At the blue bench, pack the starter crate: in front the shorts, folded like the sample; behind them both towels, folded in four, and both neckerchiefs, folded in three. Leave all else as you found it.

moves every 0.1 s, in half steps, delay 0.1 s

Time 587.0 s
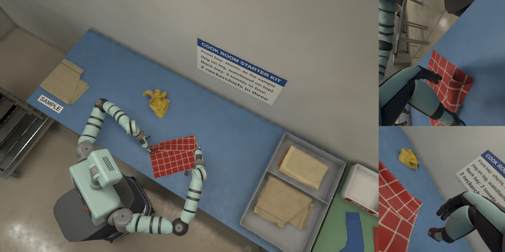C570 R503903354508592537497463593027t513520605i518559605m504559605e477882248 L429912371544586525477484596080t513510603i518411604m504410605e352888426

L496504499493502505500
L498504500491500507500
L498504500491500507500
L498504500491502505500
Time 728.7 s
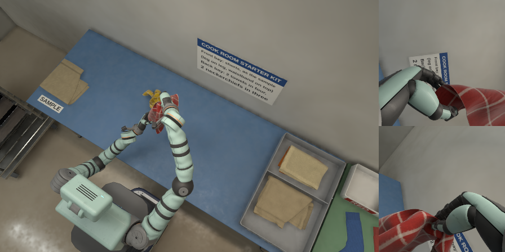C570 R465772380491593537478462590000t513531605i518544606m504544607e485788288 L445831384576436491473482405044t513489604i518432605m504432605e354896335

Lt500495500
Lt500496500i500504500m500504500
Lt500496500i500504500m500504500
Lt500496500i500504500m500504500
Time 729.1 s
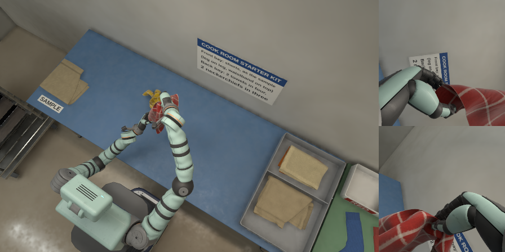C570 R465772380491593537478462590000t513531605i518544606m504544607e485788288 L445831384576436491473482405034t513484604i518437605m504437605e354896335

Lt500496500i500504500m500504500
Lt500496500i500504500m500504500
Lt500496500i500504500m500504500
Lt500496500i500504500m500504500
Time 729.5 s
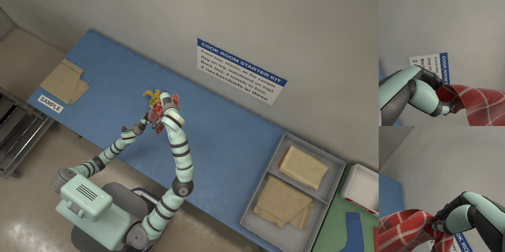C570 R465772380491593537478462590000t513531605i518544606m504544607e485788288 L445831384576436491473482405024t513479605i518442605m504442605e354896335

Lt500496500i500504500m500504500
Lt500496500i500504500m500504500
Lt500495500i500504500m500504500
Lt500495500i500504500m499504500
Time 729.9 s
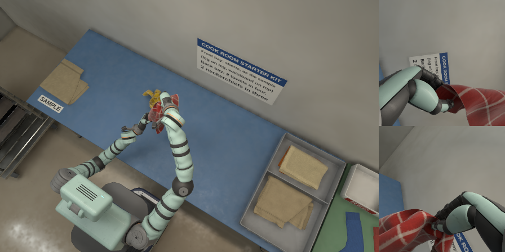C570 R465772380491593537478462590000t513531605i518544606m504544607e485788288 L445831384576436491473482405014t513474605i518448605m504448605e354896335

Lt500495500i500504500m499504500
Lt500495500i500505500m500505500
Lt499495500i500505500m500505500
Lt499495500i500505500m500505500
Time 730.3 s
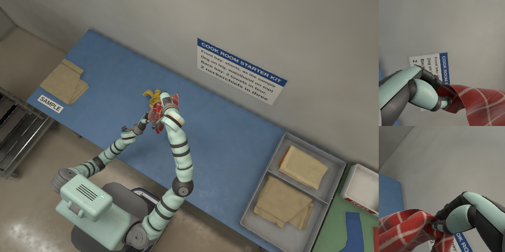C570 R465772380491593537478462590000t513531605i518544606m504544607e485788288 L445831384576436491473482405005t513469605i518452605m503452605e354896335

Lt500495500i500505500m500505500
Lt501490496i500507497m500503498
Lt503475489i498517493m501508496
Lt505464479i497524487m501512493
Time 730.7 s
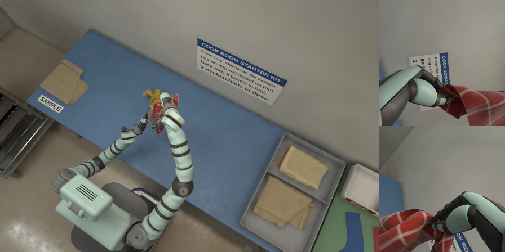C570 R465772380491593537478462590000t513531605i518544606m504544607e485788288 L445831384576436491473482405000t513466605i518456606m503456605e354896335

Lt505465479i496524487m501512494
hold
hold
hold
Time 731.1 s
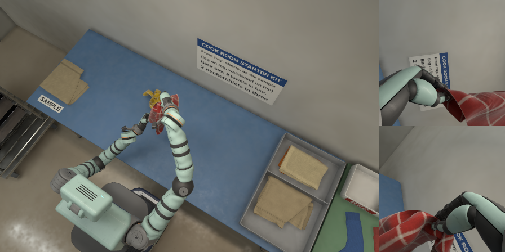C570 R465772380491593537478462590000t513531605i518544606m504544607e485788288 L445831384576436491473482405000t513462604i519457606m504461603e354896335

hold
hold
hold
hold
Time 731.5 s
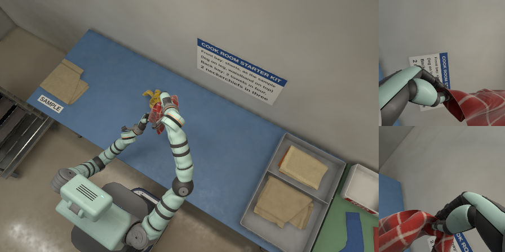C570 R465772380491593537478462590000t513531605i518544606m504544607e485788288 L445831384576436491473482405000t513462604i519457606m503461603e354896335

hold
hold
hold
hold
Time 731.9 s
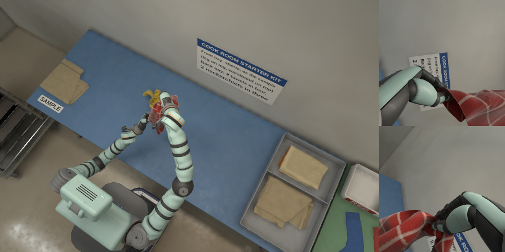C570 R465772380491593537478462590000t513531605i518544606m504544607e485788288 L445831384576436491473482405000t513462604i519457606m503461603e354896335

hold
hold
hold
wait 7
R499500494 L494496499503498505500
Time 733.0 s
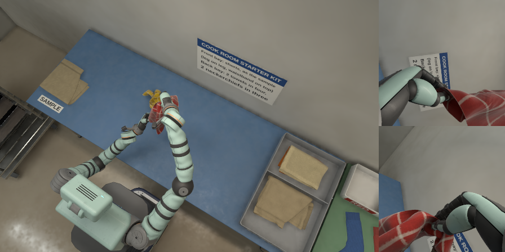C570 R465772380491593537478462590000t513531605i518544606m504544607e485788288 L445831384576436491473482405000t513462604i519457606m503461603e354896335

R501504492500502500500 L488492500508496511500
R504506490500506500500 L482488501511494518500
R504508488500508500500 L479486503515492523500
R504510488500508500500 L479484503516492525500
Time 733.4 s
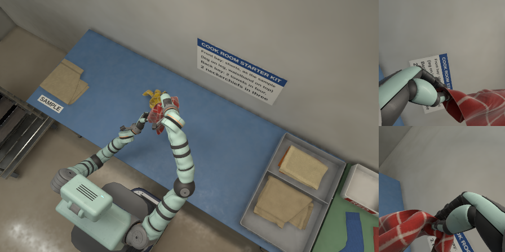C570 R466774379492593537480462590000t513531605i518544606m504544607e487789287 L443830384581443490477485404000t513462604i519456606m504461603e349894339

R504512488500506500500 L480484501516492525500
R504512488500506500500 L482482501516492525500
R506512487498508500500 L482480501516492527500
R508512487498508502500 L484480499516492527500
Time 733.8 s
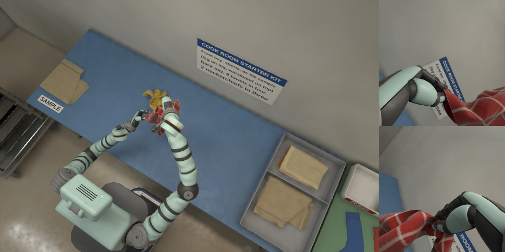C570 R467777376494593537485462591000t513531605i518544606m504544607e491791284 L438827385592463490487494401000t513461603i519456606m504461603e339886350

R506512487500506500500 L486480498516490525500e473458540
R506512487500506500500 L488480496516490525500i496524486
R506514487500508500500 L491478495516494525500
R508514487500508502500 L493478495514498525500
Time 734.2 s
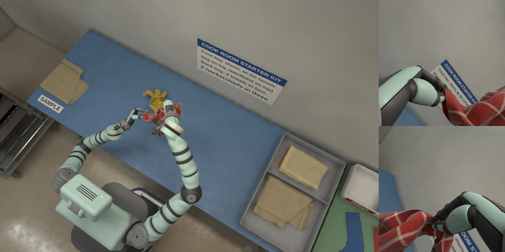C570 R469780375496593537490463592000t513531605i518544606m504544607e494792281 L436825386598481493493503400000t513461603i519456606m504461603e335880357

R510514487500508502500 L494476497514502526500t505470481
R510514487499508504500 L499476496512508528500
R510516487499506504500 L499476496512510528500
R512516486501508504500 L497472495512512526500
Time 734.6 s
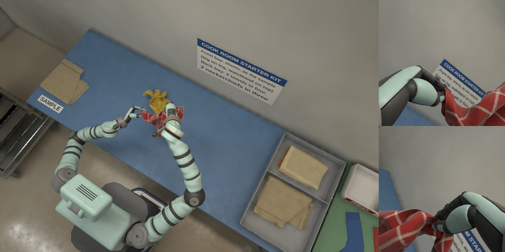C570 R471784372496593537496463593000t513531605i518544606m504544607e497793278 L435821385600502490490512401000t513460603i519456606m503461603e329866366

R513516484501508504500 L497472495512512526500
R513516484499508504500 L497470495512512528500
R512518486499506506500 L497470495512512528500
R512518486499506506500 L497470495510512528500
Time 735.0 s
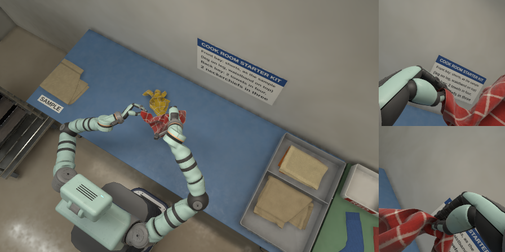C570 R474788370496592538503462593000t513531605i518544606m504544607e501796274 L435816384596523483478518404000t513460603i519456606m503461603e324848372

R512518486499508504500 L499468496510512528500e495420509
R512518486501508504500 L501466496512512526500e501426506
R510518485501508504500 L501466496512512526500
R510518485499508506500 L499466496512512528500
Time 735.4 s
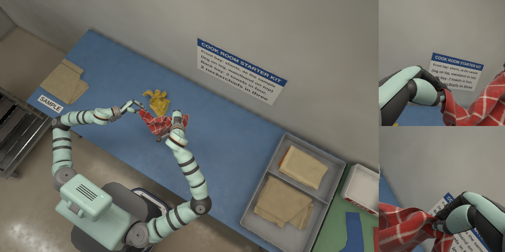C570 R477794367494592538511462592000t513532605i518544606m504544607e505799269 L434810384586546477465520409000t513460603i519456606m503461603e323827374

R508518487499508506500 L501466494512512528500
R507518491499508504500 L503466494510510526500
R507520491501508504500 L503466496512510526500
R505520491501508506500 L503464494516510525500
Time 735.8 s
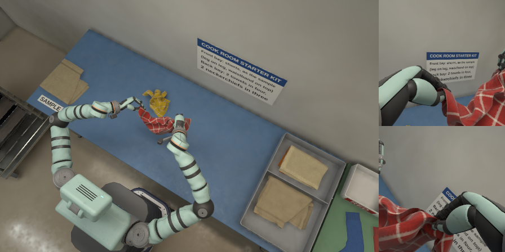C570 R479798365493592539517463591000t513532605i518544606m504544607e506800267 L434805383574563475454519413000t513459603i519456606m503461603e326818374

R504520490501508508500 L505464493521508521500
R502520490502510510500 L507462491523506520500
R502520490502510510500 L512460490525506520500
R504522490503510509500 L516460490525506520500
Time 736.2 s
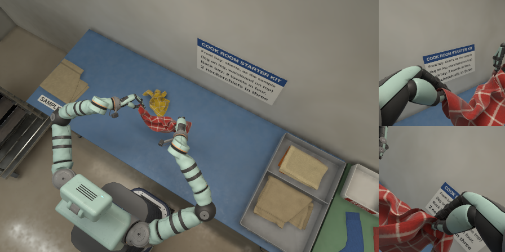C570 R480803364490591540526463589000t513532605i518544606m504544607e508802264 L435798383560578481445522419000t513459603i519456606m503461603e333809374

R501522492503510509500 L518460491524506518500
R499520492502508510500 L520458489524506518500
R499522492502508510500 L520456489523508520500
R499522492503510509500 L522456489525508520500
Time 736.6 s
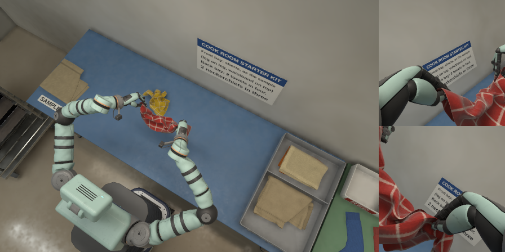C570 R480808363486589543535464586000t513532605i518544606m504544607e510805261 L439789382547588493438528427000t513459603i519456606m503461603e342800372

R497522491503510509500 L522456487524506518500
R497518493503508509500 L518464491518504515500
R497512495501506506500 L511474492515504510500
L505486495
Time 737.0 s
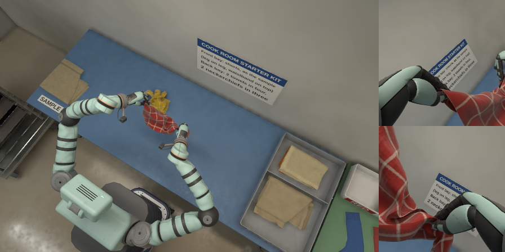C570 R480814361483587546544465583000t513532605i518544606m504544607e511807259 L444781380533594507429529436000t513459603i519456606m503461603e354790367

hold
hold
hold
hold
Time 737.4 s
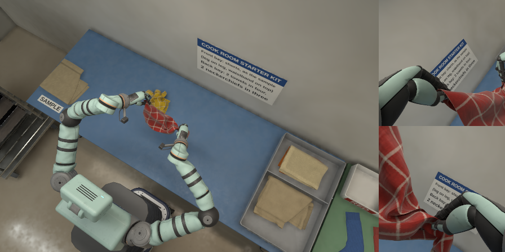C570 R480815361483587546545465582000t513532605i518544606m504544607e511807259 L445780380532594509429530437000t513459603i519456606m503461603e354790366

hold
hold
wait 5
Rt503530485i498482491m500491494
Rt500504497i500507500m499510499
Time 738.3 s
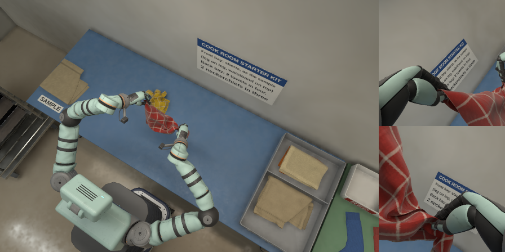C570 R480815361483587546545465582000t513532605i518544606m504544607e511807259 L445780380532594509429530437000t513459603i519456606m503461603e354790366

Rt499477500i500527500m499524500
Rt500469500i500528500m500528500
Rt500468500i500525499
Rt500484499i500513499m500514499
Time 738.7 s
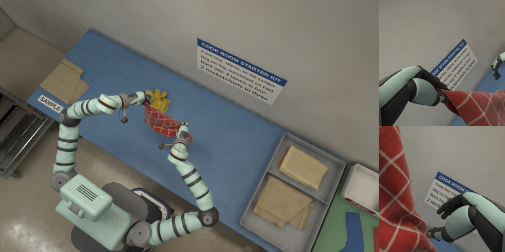C570 R480815361483587546545465582051t513507605i518571606m504570606e511807259 L445780380532594509429530437000t513459603i519456606m503461603e354790366

Ri500506499
Rm500503499
hold
hold
